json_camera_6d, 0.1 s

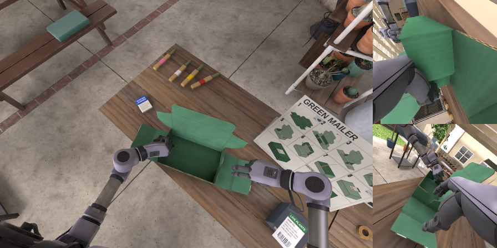R 230 203 664, -24 27 93, -90 -41 -12, 82, tips 15 0 124, 25 95 125, 5 99 125, -11 40 66, -27 38 59. L -85 65 797, 32 -62 72, -94 -33 13, 0, tips 13 -36 109, 21 -49 108, 5 -45 63, -12 -43 56, -28 -40 51. Base. Camera 811, 0 -36 -93
{"right": {"position": [0.230, 0.203, 0.664], "rotation": [-0.355, 0.870, -0.341, -0.902, -0.414, -0.118], "gripper": 0.082, "thumb": [0.015, 0.000, 0.124], "index": [0.025, 0.095, 0.125], "middle": [0.005, 0.099, 0.125], "ring": [-0.011, 0.040, 0.066], "little": [-0.027, 0.038, 0.059]}, "left": {"position": [-0.085, 0.065, 0.797], "rotation": [-0.154, 0.714, 0.683, -0.936, -0.327, 0.132], "gripper": 0.000, "thumb": [0.013, -0.036, 0.109], "index": [0.021, -0.049, 0.108], "middle": [0.005, -0.045, 0.063], "ring": [-0.012, -0.043, 0.056], "little": [-0.028, -0.040, 0.051]}, "base": [0.000, 0.000, 0.000]}

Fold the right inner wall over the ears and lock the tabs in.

{"right": {"position": [0.256, 0.216, 0.674], "rotation": [-0.350, 0.872, -0.342, -0.901, -0.413, -0.130], "gripper": 0.063, "thumb": [0.015, 0.011, 0.124], "index": [0.024, 0.084, 0.125], "middle": [0.005, 0.088, 0.125], "ring": [-0.011, 0.040, 0.066], "little": [-0.027, 0.038, 0.059]}, "left": {"position": [-0.085, 0.069, 0.799], "rotation": [-0.147, 0.684, 0.715, -0.934, -0.335, 0.128], "gripper": 0.000, "thumb": [0.019, -0.060, 0.093], "index": [0.020, -0.031, 0.093], "middle": [0.005, -0.045, 0.063], "ring": [-0.012, -0.042, 0.056], "little": [-0.027, -0.040, 0.051]}, "base": [0.000, 0.000, 0.000]}
